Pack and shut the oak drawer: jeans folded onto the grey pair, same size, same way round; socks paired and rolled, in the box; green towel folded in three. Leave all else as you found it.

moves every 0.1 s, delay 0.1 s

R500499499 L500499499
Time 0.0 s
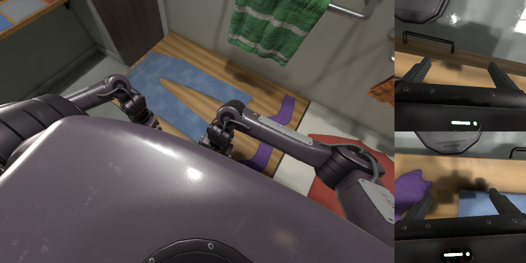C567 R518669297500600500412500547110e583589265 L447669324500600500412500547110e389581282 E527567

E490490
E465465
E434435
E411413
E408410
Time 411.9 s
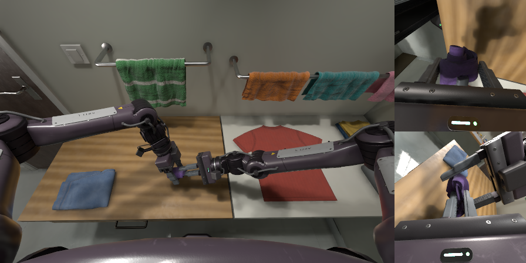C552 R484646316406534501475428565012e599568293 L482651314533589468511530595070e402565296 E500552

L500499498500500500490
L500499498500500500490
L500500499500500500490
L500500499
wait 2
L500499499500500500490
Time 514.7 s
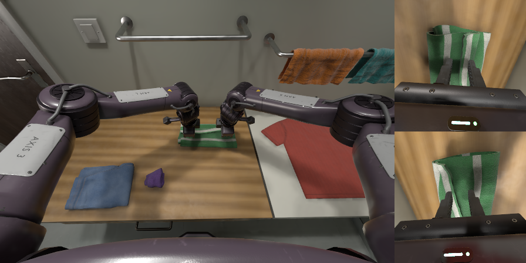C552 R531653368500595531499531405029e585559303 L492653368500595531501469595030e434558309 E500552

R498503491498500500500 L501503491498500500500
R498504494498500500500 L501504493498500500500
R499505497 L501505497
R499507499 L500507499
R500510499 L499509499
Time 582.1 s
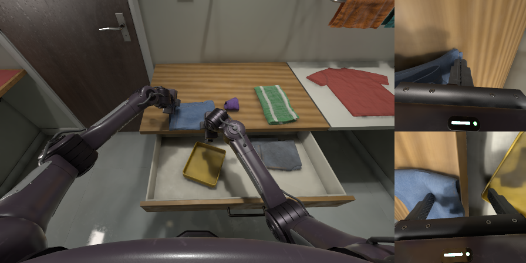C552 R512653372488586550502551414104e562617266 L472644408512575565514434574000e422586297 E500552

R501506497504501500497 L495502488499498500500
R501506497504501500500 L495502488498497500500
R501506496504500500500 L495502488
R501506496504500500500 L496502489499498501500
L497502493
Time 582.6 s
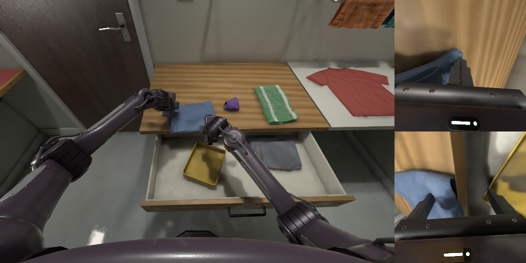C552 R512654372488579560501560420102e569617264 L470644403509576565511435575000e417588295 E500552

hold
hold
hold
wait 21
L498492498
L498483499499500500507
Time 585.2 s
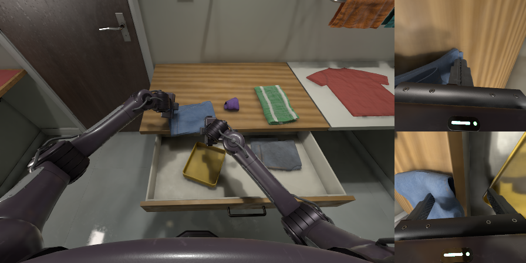C552 R512654372488578561501562421102e570617264 L470643402509576564511435575001e417587294 E500552

L499478499499501500500
L501477498500502500517
L500476494501503500500
L500478489501504500525
L500480484501507500500
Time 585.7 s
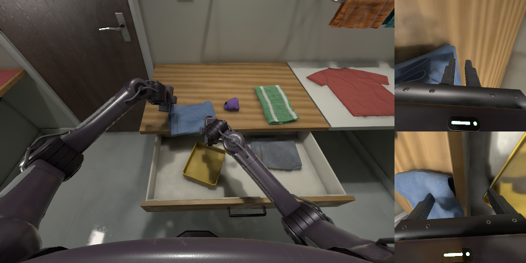C552 R512654372488578561501562421102e570617264 L470630399512576564515435574039e413585294 E500552

L500483480501508500528
L500488479501509500500
L500495478502509499522
L500501478502509499500
L500505478502509499517
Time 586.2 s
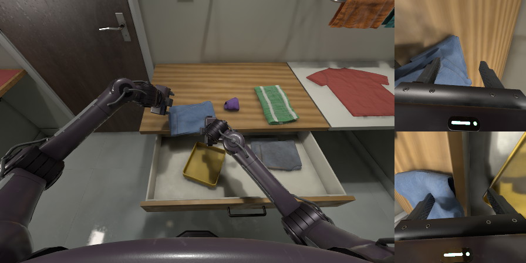C552 R512654372488578561501562421102e570617264 L469627388523574564525432569076e403585287 E500552

L500507478502509499500
L500508476501508499513
L501508477501508500500
L501508480502508500505
L501508484502507499500
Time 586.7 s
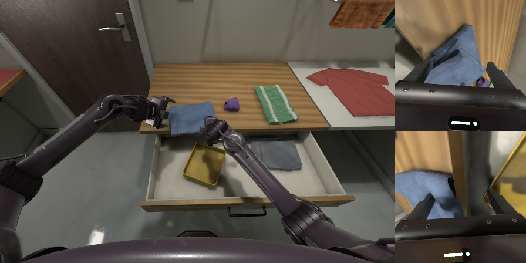C552 R512654372488578561501562421102e570617264 L469631377533572561535430562108e394587278 E500552

L501507488501505499500
L502508493501503499500
L503510497501503499500
L503512498
L503514498500502500500
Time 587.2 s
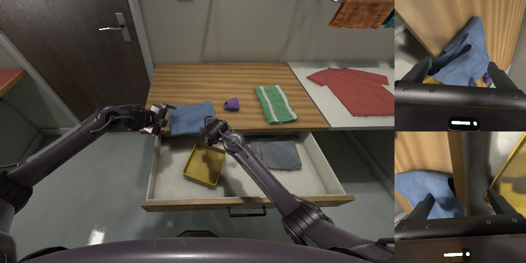C552 R512654372488578561501562421102e570617264 L470636373539570560538428558108e392588274 E500552

L502518498
L501517500501501500500
L501511499
hold
hold
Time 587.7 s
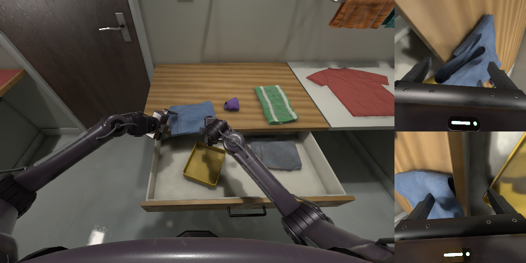C552 R512654372488578561501562421102e570617264 L470644373540569560539428557108e393590273 E500552

hold
L499506501
L498513502
L498515502
L499513501
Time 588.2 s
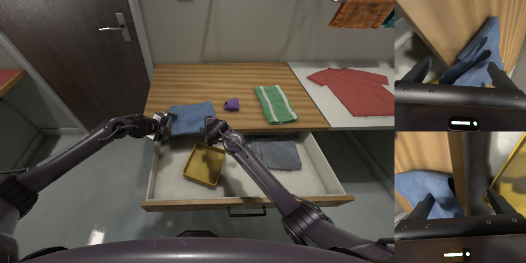C552 R512654372488578561501562421102e570617264 L469648374540570560539428557108e394591273 E500552

L500512500
L500512499
L500511499
L500510499
L501506499
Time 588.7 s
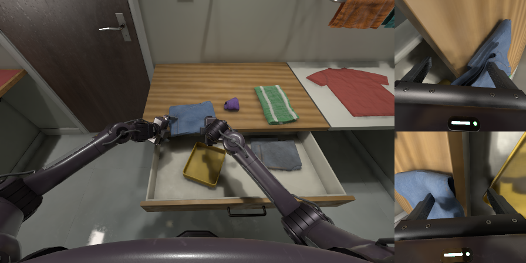C552 R512654372488578561501562421102e570617264 L469654374540569560539428557109e395593273 E500552

Le501498503
hold
hold
R501504496500500500497 L500503496499500500500
R501505495503500500495 L501503493500500500496
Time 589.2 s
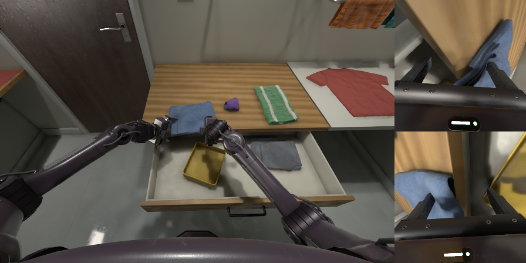C552 R512654372488577562501563422102e571617264 L469654374541568561538427556109e395593273 E500552

R501505494505500500500 L502503492501500499500
R501505494505500500500 L502503492502500499495
R501505494506500500495 L502503492503500499500
R501505494506500500495 L502503492503500498494
R501506494507500500496 L503503492504500497500
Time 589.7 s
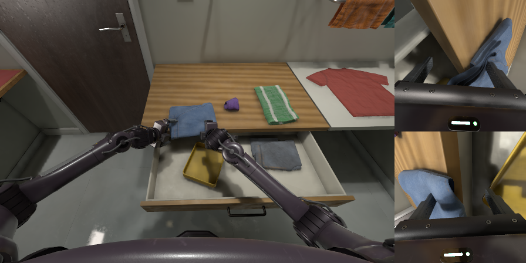C552 R512655370488567573501574432092e578616263 L470654371543561566534421551099e393594269 E500552

R501506494509500500495 L503504492505500496495
R501506494510500500500 L503504492507500496500
R501506495511501500495 L503504492508499496495
R500505495511501500500 L504503493508499495500
R501506495511500499496 L503504493508499495496
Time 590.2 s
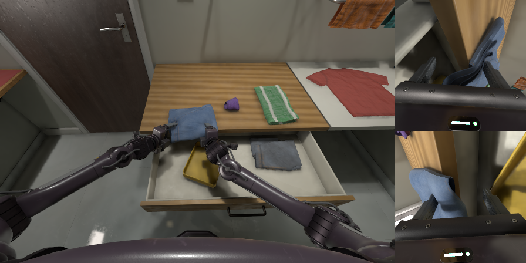C552 R512655369488551585500586449085e583614262 L472654369547548574526412540091e392597263 E500552

R501505495511500499500 L503503493508500495500
R501505495511500500495 L504503493508500495496
R500504495510500500500 L504503494508499495500
R500504495510500500496 L503503494508499495496
R500503495510500500500 L503504494508500494500
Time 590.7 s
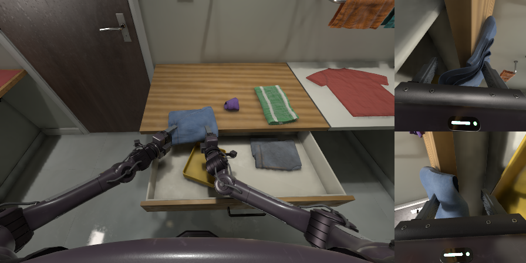C552 R512655368488530595501595470075e581615261 L473653367550530581517405525081e394601259 E500552

R500503495509500500500 L503506494508500494500
R500503498505500500500 L502509495506499495500
hold
R499502502500500500500 L499502502500500500500
hold
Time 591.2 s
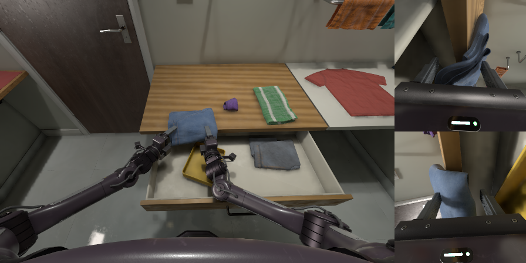C551 R511654370487520597499598480074e578616263 L474653367550527582519404521080e394602260 E500552

R501503501499500499500
hold
hold
R500502500
hold
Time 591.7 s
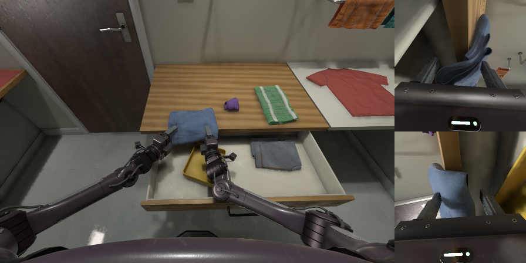C552 R512654369487520597500598479074e579616261 L474652367550526583516403520080e395602258 E500552

hold
R500498502499500500500 L498498500500501497497
R500495504497500499496 L498495498499501496495
R500491503 L498493496501501496500
R500491500499500500495 L499492493
